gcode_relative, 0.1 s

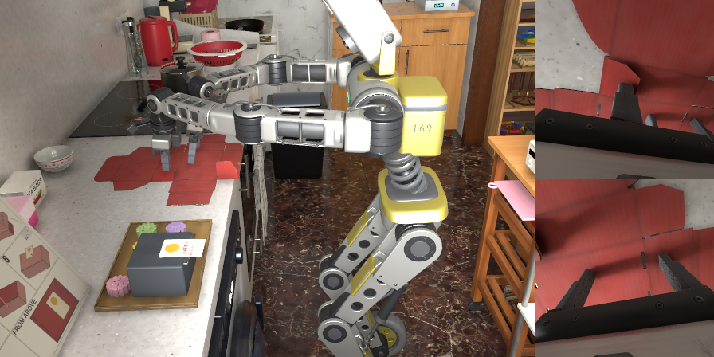R 573 -106 16, 22 2 -98, 8 -100 0, 99. L 623 22 32, 12 -12 -99, 7 -99 13, 0. Base. Camera 174 1309 684, 11 -88 -47, -99 -10 -5

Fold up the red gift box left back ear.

T1 G91 G1 X0.0 Y0.0 Z0.0 A0.0 B0.0 C0.0 S100.0
T2 G91 G1 X-0.3 Y-1.8 Z-3.9 A-0.6 B0.0 C-0.1 S0.0
